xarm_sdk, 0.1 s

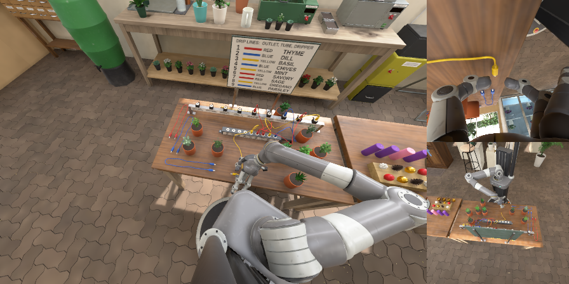R 275 227 37, -38 36 -85, -87 -46 20, 25, tips 0 -25 158, 30 124 157, 0 23 160, -30 124 157. Base. Head 35 61. Camera -6 195 858, 40 28 -87, 57 -82 0
arm.set_servo_cartesian([274.6, 226.6, 36.9, 167.1, 29.2, -68.4])
arm.set_gripper_position(138)
arm.move_thumb(0.0, -25.1, 158.0)
arm.move_index(30.3, 124.5, 157.1)
arm.move_middle(0.0, 23.0, 160.2)
arm.move_ring(-30.3, 124.2, 156.9)
base.move(0.0, 0.0, 0.0)
head.move(35.1, 60.8)

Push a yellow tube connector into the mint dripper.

arm.set_servo_cartesian([274.9, 226.1, 35.0, 167.1, 29.1, -68.4])
arm.move_thumb(0.0, -25.0, 158.0)
arm.move_index(30.3, 124.2, 156.8)
arm.move_middle(0.0, 23.2, 160.9)
base.move(0.1, 0.0, 0.0)
